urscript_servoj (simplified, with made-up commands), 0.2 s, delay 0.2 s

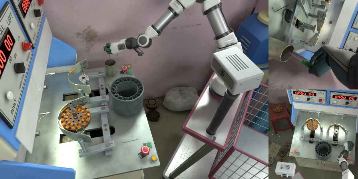R joints 25 41 54 116 9 -38 -117, 954 101 204, 91 -22 -34, 24 97 -1, 13, tips 16 31 124, 25 60 126, 6 59 126, -10 43 55. Camera 283 829 877, 38 -57 -73, -83 -56 0
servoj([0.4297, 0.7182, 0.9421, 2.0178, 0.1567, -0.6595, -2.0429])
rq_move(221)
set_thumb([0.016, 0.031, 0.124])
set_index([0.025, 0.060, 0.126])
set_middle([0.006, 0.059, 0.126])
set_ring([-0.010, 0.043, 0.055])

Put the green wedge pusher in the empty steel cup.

servoj([0.4075, 0.8337, 0.9063, 2.0339, 0.0736, -0.7534, -2.0486])
rq_move(255)
set_thumb([0.018, 0.046, 0.120])
set_index([0.022, 0.051, 0.122])
set_middle([0.006, 0.053, 0.124])
set_ring([-0.010, 0.042, 0.056])
